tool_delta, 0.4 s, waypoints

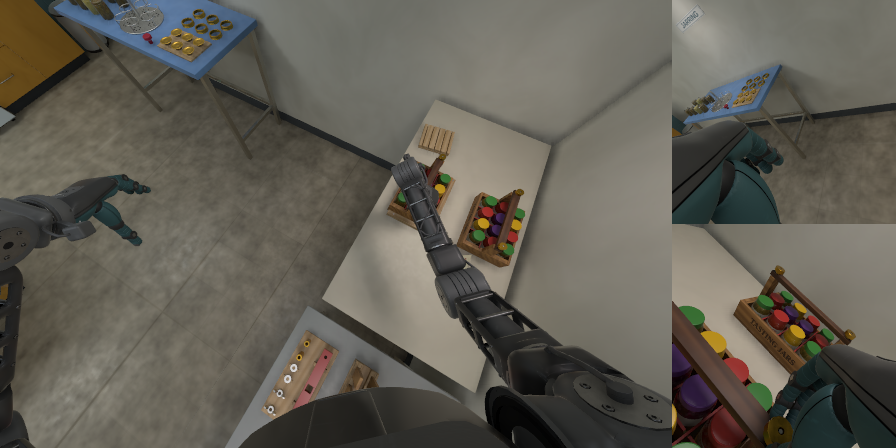R 314 769 359, -1 100 0, 97 1 -22, 20, tips 15 28 124, 24 62 125, 6 63 125, -10 43 56. L -411 432 178, 0 100 0, 18 0 -98, 96, tips 15 12 123, 21 -106 124, 4 -106 125, -13 -107 122. Base. Camera 1722, 0 94 34, 100 0 0

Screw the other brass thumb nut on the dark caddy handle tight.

R499501500500500489502t500498500i500502500m501502500r500500500 L500500500
